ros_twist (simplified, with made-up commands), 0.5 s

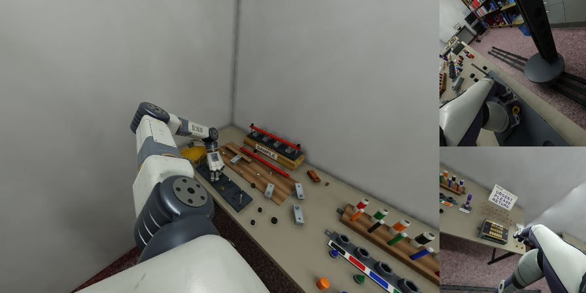R 341 -497 433, 0 0 -100, 100 0 0, 96, tips 15 -12 123, 21 106 124, 4 106 125, -13 107 122, -28 104 102. L 261 582 25, -3 0 -100, 6 100 0, 9, tips 15 -36 125, 24 -61 126, 6 -59 125, -10 -43 56, -22 -42 51. Base. Head 67 36. Camera 85 80 611, 32 74 -59, 92 -40 0

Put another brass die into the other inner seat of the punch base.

right_twist: {linear: {x: 0.000, y: 0.000, z: 0.000}, angular: {x: 0.00, y: 0.00, z: 0.00}}
right_gripper: {position: 0.096}
right_thumb: {thumb_x: 0.000, thumb_y: 0.000, thumb_z: 0.000}
right_index: {index_x: 0.000, index_y: 0.000, index_z: 0.000}
right_middle: {middle_x: 0.000, middle_y: 0.000, middle_z: 0.000}
right_ring: {ring_x: 0.000, ring_y: 0.000, ring_z: 0.000}
right_little: {little_x: 0.000, little_y: 0.000, little_z: 0.000}
left_twist: {linear: {x: 0.000, y: 0.000, z: 0.000}, angular: {x: 0.00, y: 0.00, z: 0.00}}
left_gripper: {position: 0.017}
left_thumb: {thumb_x: -0.004, thumb_y: 0.031, thumb_z: 0.007}
left_index: {index_x: 0.003, index_y: -0.026, index_z: 0.005}
left_middle: {middle_x: 0.001, middle_y: -0.017, middle_z: 0.005}
left_ring: {ring_x: 0.000, ring_y: 0.000, ring_z: 0.000}
left_little: {little_x: 0.000, little_y: 0.000, little_z: 0.000}
cmd_vel: {linear: {x: 0.000, y: 0.000}, angular: {z: 0.000}}
head: {pan: 0.00, tilt: 0.00}
